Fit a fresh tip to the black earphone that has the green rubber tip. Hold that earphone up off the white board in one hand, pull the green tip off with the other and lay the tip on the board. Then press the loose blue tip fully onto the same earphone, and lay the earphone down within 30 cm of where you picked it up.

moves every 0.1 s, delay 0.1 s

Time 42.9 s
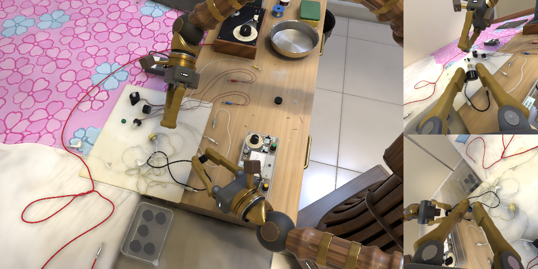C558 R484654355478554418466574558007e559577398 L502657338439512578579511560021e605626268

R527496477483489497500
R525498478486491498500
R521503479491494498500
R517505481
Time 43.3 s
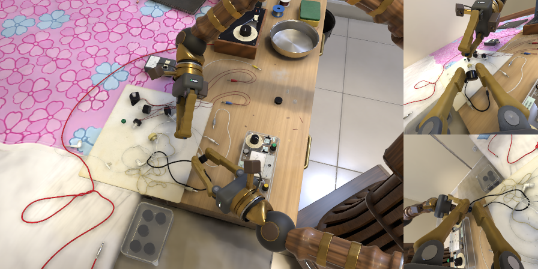C558 R494653346492536407463586536007e558582401 L502657338439512578579511560021e605626268

R513506485
R509505490499499500500
hold
hold
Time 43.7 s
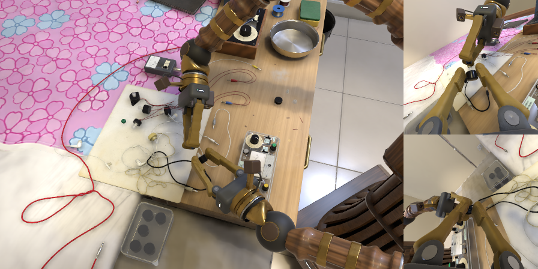C558 R497655341494533406463587533008e557583401 L502657338439512578579511560021e605626268

hold
hold
R503500500
R504501499
R505501498501500501500e493507487
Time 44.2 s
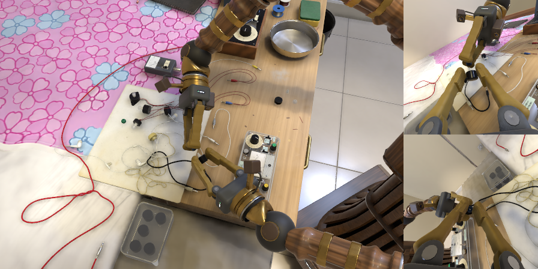C558 R498655341495533406463587532009e557583401 L502657338439512578579511560021e605626268

R505502497
R505502497
R505502497
R504502497
